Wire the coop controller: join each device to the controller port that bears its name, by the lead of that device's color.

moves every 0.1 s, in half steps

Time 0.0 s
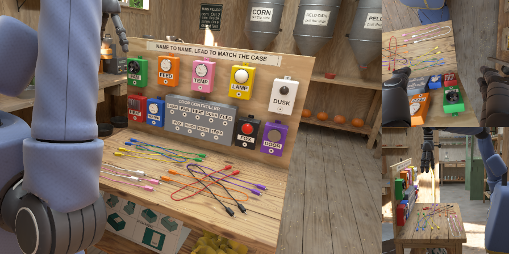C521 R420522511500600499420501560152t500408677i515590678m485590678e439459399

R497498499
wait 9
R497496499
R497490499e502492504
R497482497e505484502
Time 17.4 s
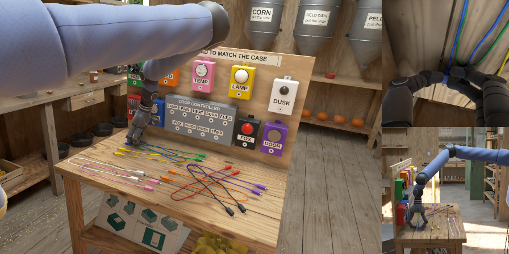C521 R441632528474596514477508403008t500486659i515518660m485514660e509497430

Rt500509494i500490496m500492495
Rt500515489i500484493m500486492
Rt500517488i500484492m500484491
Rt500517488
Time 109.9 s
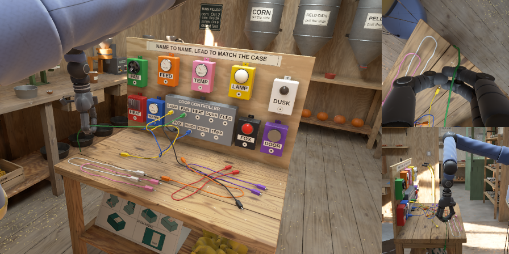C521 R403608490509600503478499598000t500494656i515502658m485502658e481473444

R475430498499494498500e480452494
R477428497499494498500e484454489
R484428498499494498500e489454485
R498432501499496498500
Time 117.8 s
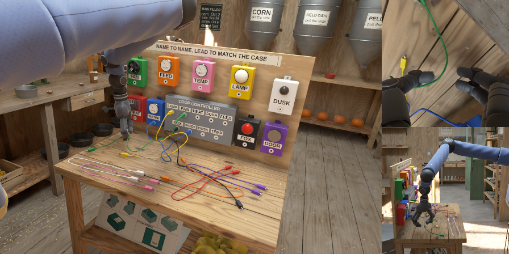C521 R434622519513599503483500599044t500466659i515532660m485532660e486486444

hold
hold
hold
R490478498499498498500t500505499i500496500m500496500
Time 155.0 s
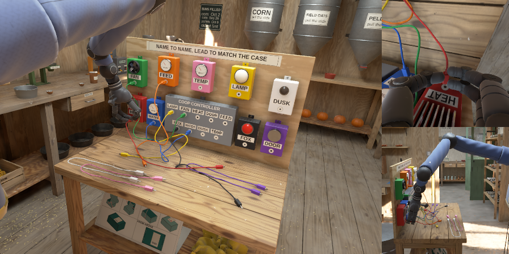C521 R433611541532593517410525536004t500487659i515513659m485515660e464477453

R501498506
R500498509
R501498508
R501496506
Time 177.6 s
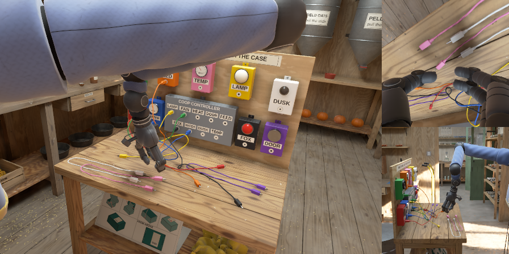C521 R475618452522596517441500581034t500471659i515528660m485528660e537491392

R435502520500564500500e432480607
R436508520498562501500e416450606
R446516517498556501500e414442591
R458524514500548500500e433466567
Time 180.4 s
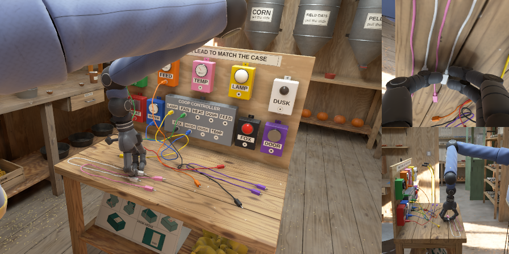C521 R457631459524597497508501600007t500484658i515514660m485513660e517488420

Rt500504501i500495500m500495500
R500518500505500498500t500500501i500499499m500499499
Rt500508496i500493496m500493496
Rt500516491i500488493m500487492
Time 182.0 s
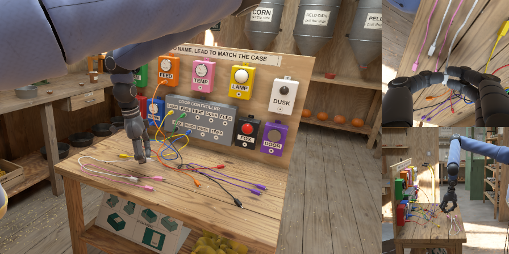C521 R464616457525597505489498599004t500486658i515511661m485514662e524474406

R593444492501448497500t500517489i500485491m500482489e567470376
R595456506501446497500t500518488i500484490m500482488e563486380
R593464526501446497500e551498394
R586478551501446497500e538510419
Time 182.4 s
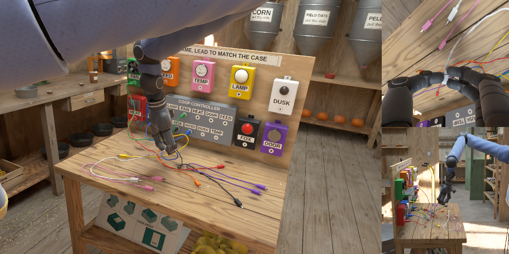C521 R488604459521596516446498584004t500486658i515511661m485514662e537469380

R577490571501446497500e527520448
R566500584503446497500e521530473
R556508591503448497500e523558488
R551514594503450497500e517562503
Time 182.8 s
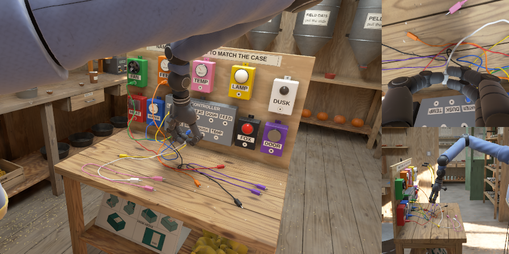C521 R503604477514596523417499556004t500486658i515511661m485514662e542475374

R547518591503456497500e504542520
R536516580504474498500e494528536
R524514568e489522540
R514512551
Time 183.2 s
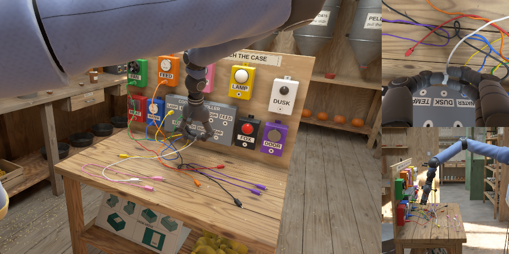C521 R512609495509596526407499537004t500486658i515511661m485514662e541481380

R508506533
R500502515t500516490i500485491m500482489
Rt500513492i500488493m500485491
R496498500i500489493m500486491
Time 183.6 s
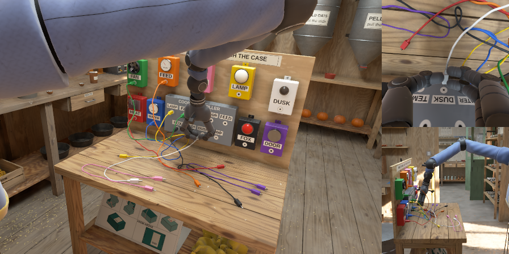C521 R514610500509596526407499537004t500486658i515511661m485514662e540482383

hold
R497498503499500498500
R500500511497500499500
R504502518496500500500
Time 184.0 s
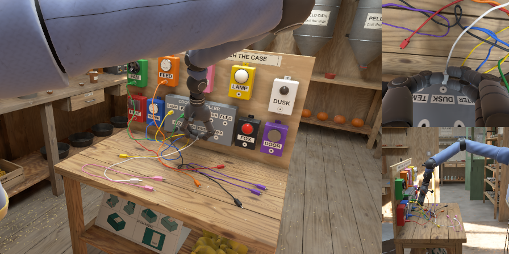C521 R514610500510596526407499537004t500486658i515511661m485514662e539483385

R504502518496500500500
R503498516
R503496512
R503496507
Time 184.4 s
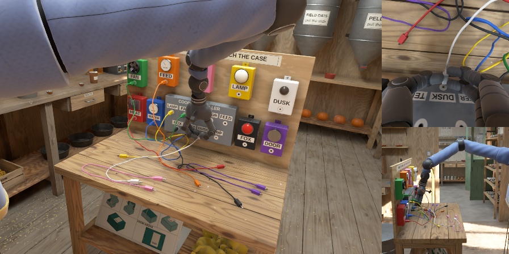C521 R515611504510597524407500537004t500486658i515511661m485514662e537483389

R501496506
R499498507i500488492m500485490
R498498505t500515491i500487492m500483490
Rt500517489i500485490m500482488
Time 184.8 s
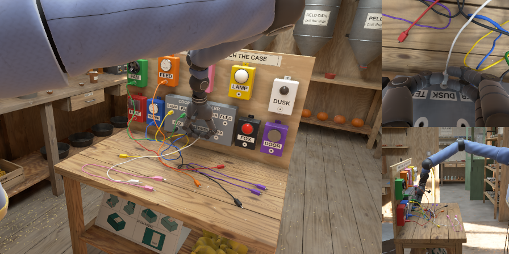C521 R516611505510597524407500537004t500486658i515511661m485514662e537483390

Rt500518489m500481488
hold
R497498503
R499498507
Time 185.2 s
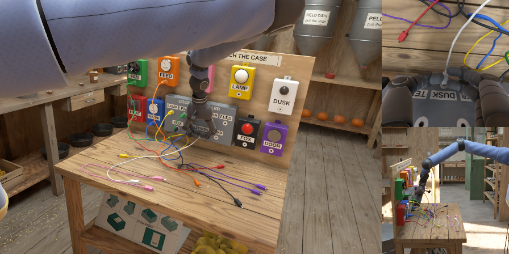C521 R516611506510597524407500538004t500486658i515511661m485514662e537483390

R500498509
R500498511
R500498511
R502498514
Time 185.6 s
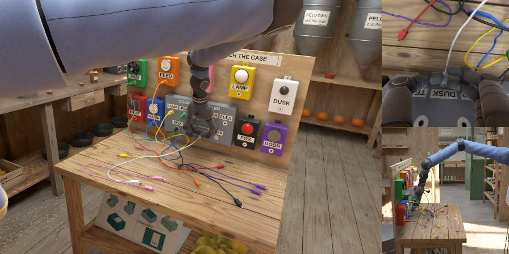C521 R516611507510597524407500537004t500486658i515511661m485514662e537484391

R503498516
R504498518t500518488m500482489
R503498516
hold
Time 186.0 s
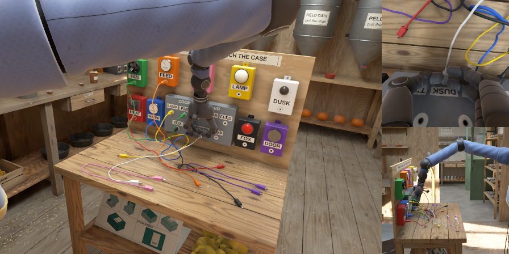C521 R517610508510597524407500537004t500486658i515512661m485514662e536484392

hold
R498498505i500484490e496496506
R496498500t500511492i500491493m500489492e499500503
Rt500497498i500505497m500503496e502504499
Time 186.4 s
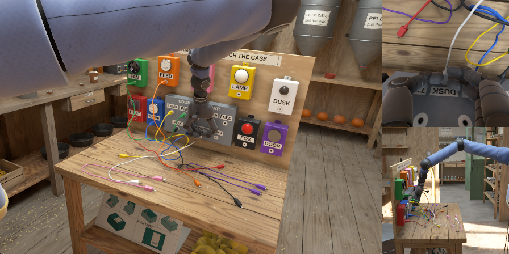C521 R517611508510597524407500537005t500486658i515512660m485514661e536483392

Rt500486502i500514499m500513498
Rt500484503i500516500m500515499
R494494496i500513502
R493490490t500495500i500506501m500507501
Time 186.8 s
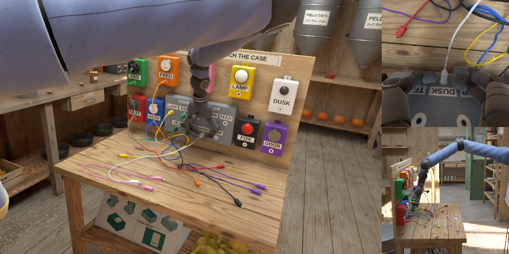C521 R517610508510597524407500537034t500471660i515527660m485528659e536483392

R491484480500502500500m500502500
R487476462500506500500m500500501
R490472443500512500500m500499500
R511484423500528500500t500501500e524494446
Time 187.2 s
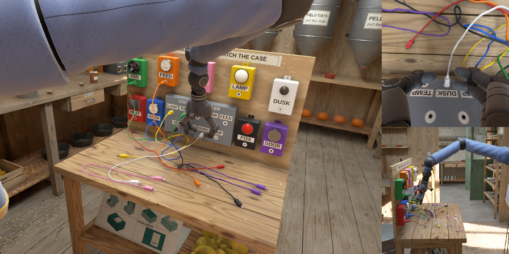C521 R515606500511596524409500542035t500470659i515528660m485528660e539481385

R540504414500544500500m500499500e527506442
R569530423500554500500e525526454
R583554441500558500500e522542471
R573562457500550500500e514542487
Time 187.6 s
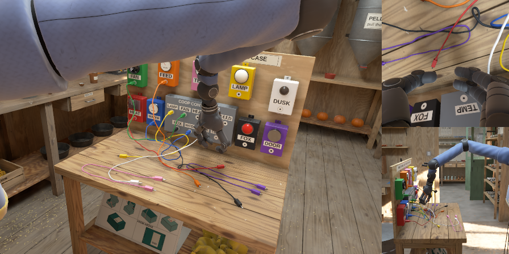C521 R530612484519596519432499573034t500471659i515528660m485528660e544485374

R552558470499538498500e508538499
R528544483501524497500
R509534491501514497500
R500516496
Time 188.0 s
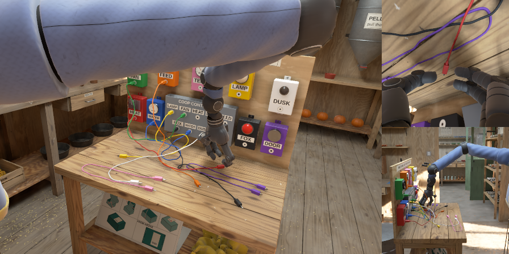C521 R538624479524596515449499586034t500471659i515528660m485528660e546491374

R497504497
hold
hold
R496508500498498501500t500504500i500496500m500496500
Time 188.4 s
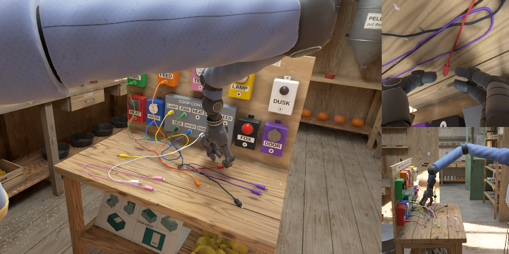C521 R538625479524596515449500586034t500471659i515528660m485527660e546492374

R493520499498494501500t500505500i500495500m500495500
R493528499i500495500m500495500
R495530498t500503500i500495500m500495500e504538505
R497522499t500502500i500495500m500495500e506542499
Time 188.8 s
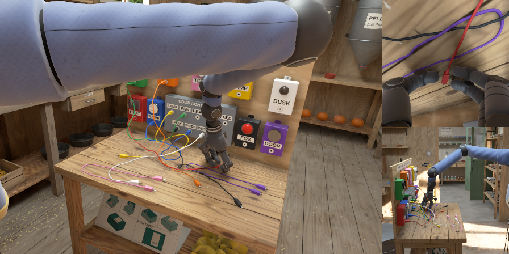C521 R537632479523596514447500585023t500476659i515521660m485521660e546497375

R497508499t500503500i500495500m500495500e505534498
R498504496t500503500i500496501m500495500
Rt500504500i500496501m500495500
Rt500504499m500495500
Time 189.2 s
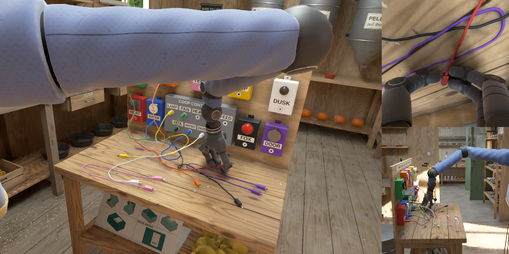C521 R537632479523596515447500585013t500480659i515516658m485516660e547500374

Rt500504499i500497501m500495500
Rt500504500i500497502m500495500
Rt500504500i500497502m500495500
Rt500499500i500497502m500501500
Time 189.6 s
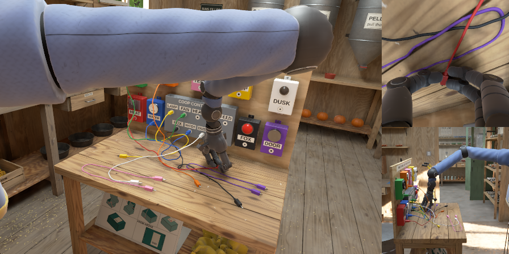C521 R537632479523596515447499585007t500483659i515514659m485512661e547500374

Ri500496501
Rt500501499i500501501m500498499
Rt500509496i500497499m500492497
Rt500516491i500492495m500486493
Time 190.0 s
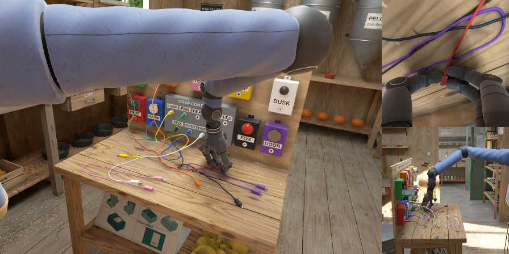C521 R537632479523596515447500585006t500483658i515512658m485512660e547500374

Rt500520487i500487493m500483490
Rt500519488
R497500499
R497498499t500519488
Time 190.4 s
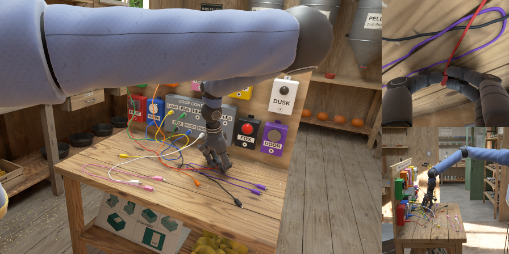C521 R537632479523596515447500585005t500484659i515511658m485512660e547500374

R497486499499498498500i500488494
R493470499
R484446503500494500500t500517490i500490495m500484492
R472428506500488500500t500514491i500492496m500486493
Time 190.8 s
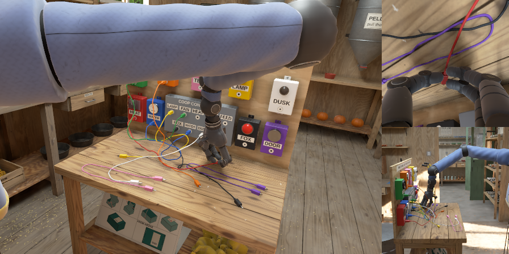C521 R536626479523596515445500584005t500484659i515510658m485512661e547497373

R450414511498478501500t500515491i500491496e493454499
R429408518498470501500t500516490i500490495m500484491e489448505
R411408522499462498500t500517489i500489494m500483490e487452510
R403414528499458498500t500519487i500487492m500481489e484456518
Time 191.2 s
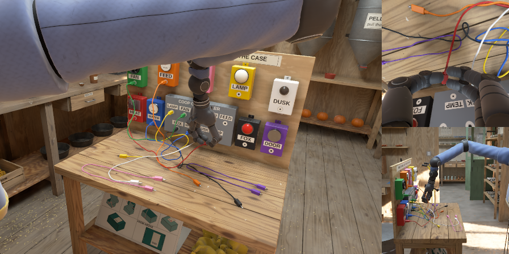C521 R519605483519596521425501566004t500485659i515511660m485513662e545486373

R407422542498456501500t500520487i500486491m500480488e478458529
R415432555498456501500e474462540
R448454569498464501500
R481478574499474503500
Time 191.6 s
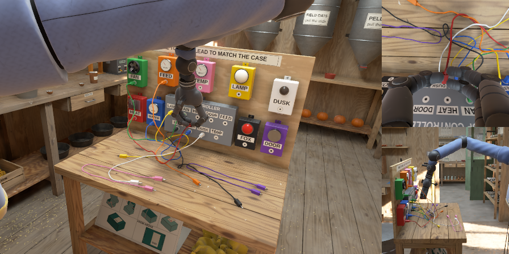C521 R505593497512596524409501541004t500486659i515511660m485513662e539477382

R503496560501486502500
R511502539502494499500
R506500517t500518488i500486492
Rt500515490i500489493m500483490
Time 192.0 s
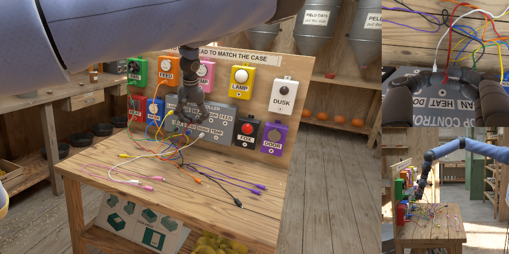C521 R506594504511596525407501537004t500486659i515511660m485513662e537478388

R497496499t500514491i500490494m500484491
hold
hold
R502494504504496500500
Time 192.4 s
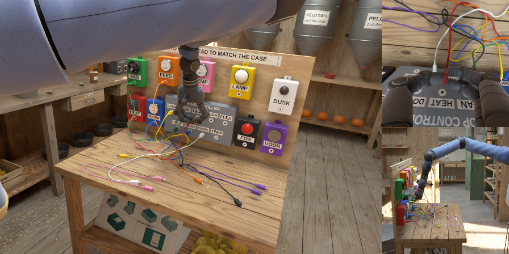C521 R506594505511596525407501536004t500486659i515511660m485513662e537478388

R506488508506494499500
R508486508506494499500
R505486511505494498500
R502490510504496498500
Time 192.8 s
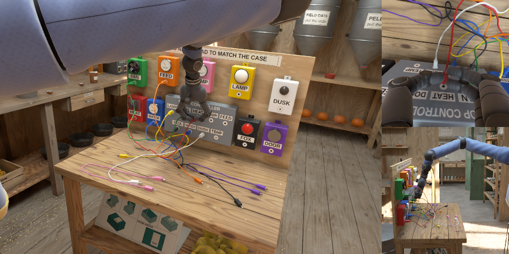C521 R508591507510595530405500532004t500486659i515511660m485513662e538479385

R501494508
R501498508e498502505
R501498508e498502505
R499496507e498504505
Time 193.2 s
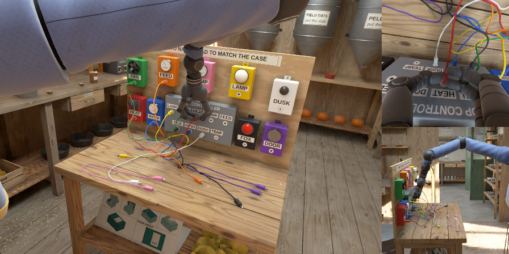C521 R509591509510595530405500532004t500486659i515511660m485513662e538478386

R500496504e498504505
R500496504
Rt500515490i500489493m500483490
Rt500517489i500487493m500481489
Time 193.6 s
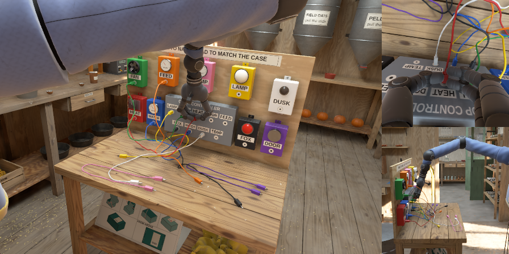C521 R509591509510595530405500532004t500486659i515511660m485513663e537478386

Rt500519488i500486492m500480488
Rt500520487i500485491m500479487
R500496504
R501496508
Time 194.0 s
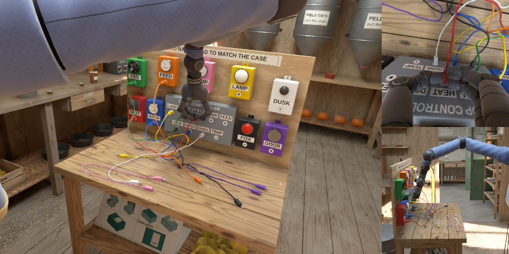C521 R509591510510595530405500532004t500486659i515511660m485513663e537478386

R502498510
R503498512
R504496514
R503496512
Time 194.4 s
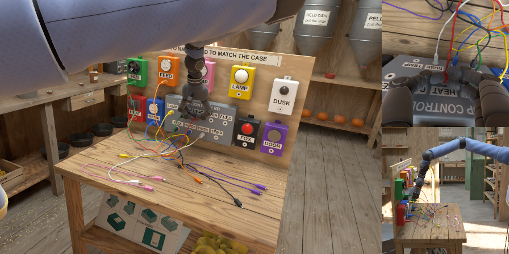C521 R510591511510595530405500532004t500486659i515512660m485513663e537478387

R503496512
hold
hold
R501496506t500517488i500487491m500481488
R496496502t500505494i500498496m500494493
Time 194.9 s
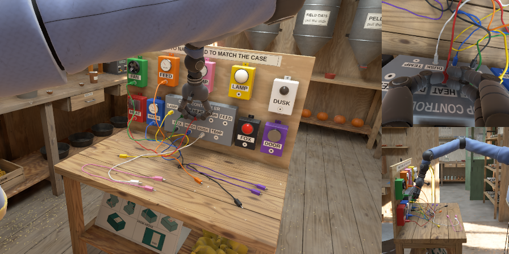C521 R510591511510595530405500532004t500486659i515512660m485513663e537479388

R496496500t500491499i500511499m500509497
Rt500485501i500515500m500513497
Rt500483503i500516502m500516499
R496494495t500491501i500509501m500510500
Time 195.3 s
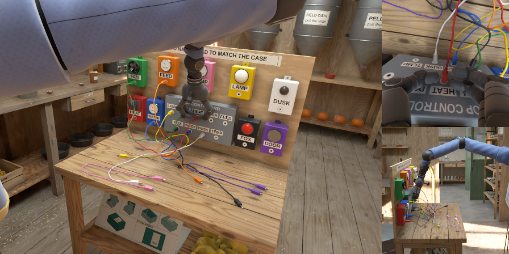C521 R510591511510595530405500532028t500473659i515524660m485524660e537478387

R494492487500502500500m500504500
R492490477500504500500
R488484459500508500500t500501500
R482478440500512500500e513490466
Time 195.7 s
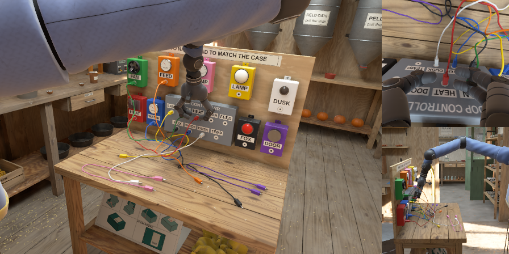C521 R509590506511595530406500535035t500471659i515528660m485528660e538478383

R475478419500520500500e515486456
R465484402498528501500e514486457
R455500395496542502500e509492472
R445520397496552502500e501500497
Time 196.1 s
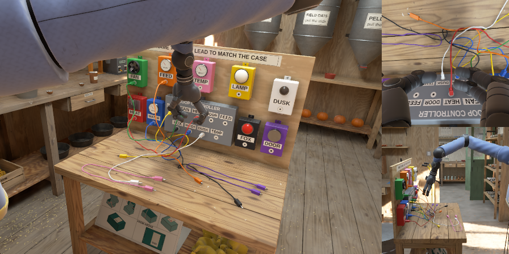C521 R502587485517595527417499555034t500471659i515528660m485528660e541474374

R440544409496560502500e494508525
R438560420495564502500e485518550
R439568431495566502500e481526565
R438574436496566502500e472518574
